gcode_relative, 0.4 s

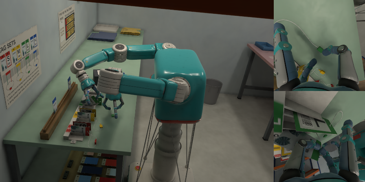R 459 71 66, -58 39 -72, -75 10 66, 0, tips 0 -6 112, 81 0 120, 0 6 111, -75 0 122. L 356 116 41, 0 0 -100, -96 -29 0, 24, tips 0 19 111, 96 0 109, 0 -19 111, -96 0 108. Base. Camera 227 1302 788, 0 -89 -46, -100 -5 8

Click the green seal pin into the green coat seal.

T2 G91 G1 X0.2 Y-0.4 Z-32.2 A-0.5 B0.2 C0.5 S24.1
